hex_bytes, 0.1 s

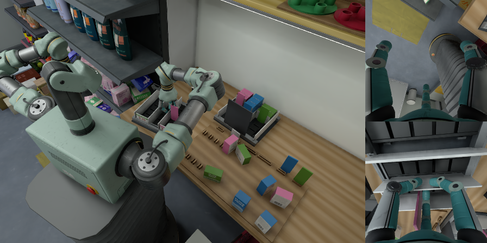R -61 864 837, 5 100 -1, 90 -3 43, 21, tips 0 -18 146, 15 8 146, -17 10 146. L -505 725 832, 0 100 0, 97 0 22, 142, tips 0 82 147, 71 -41 147, -71 -41 147. Base. Camera 929, 0 75 66, 100 -1 0

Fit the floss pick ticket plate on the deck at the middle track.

7FC7FF7FC800800800D6A800800800800800800800800800800800800800800800000800800800800800800800800800800800800
